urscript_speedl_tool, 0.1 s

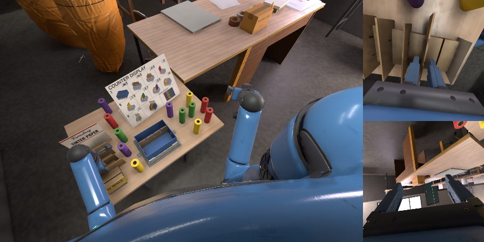R 281 565 505, 17 60 78, -98 0 21, 94. L -393 801 196, 0 100 0, 60 0 -80, 22. Base. Camera 1755, 0 86 51, 100 0 0

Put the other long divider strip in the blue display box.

speedl(in_tool([0.000, 0.000, 0.000, 0.00, 0.00, 0.00]), a=5) # right
rq_move(0) # right
speedl(in_tool([-0.002, -0.001, 0.103, 0.00, 0.00, 0.00]), a=5) # left
rq_move(197) # left
set_base([0.000, 0.000, 0.00])
